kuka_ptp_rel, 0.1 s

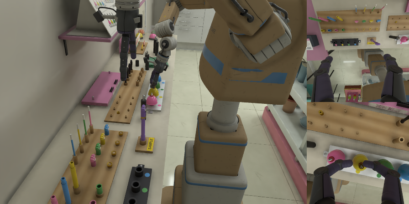R joints 81 48 -121 123 -48 -41 -126, 327 -279 84, 32 5 -95, 16 -99 0, 22, tips 0 -20 130, 0 19 130. L joints 135 29 -107 110 -83 38 -103, 341 224 409, 0 0 -100, 0 -100 0, 126, tips 0 75 146, 0 -74 147. Torso joints 626. Base. Camera 216 854 677, 7 -85 -52, -99 -10 3

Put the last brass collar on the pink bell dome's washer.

R: PTP_REL {A1 -0.41, A2 -4.33, A3 1.32, A4 -3.83, A5 -1.21, A6 1.55, A7 2.22}
R: GRIP(24.7)
L: PTP_REL {A1 0.02, A2 0.00, A3 0.03, A4 0.05, A5 0.00, A6 0.01, A7 0.06}
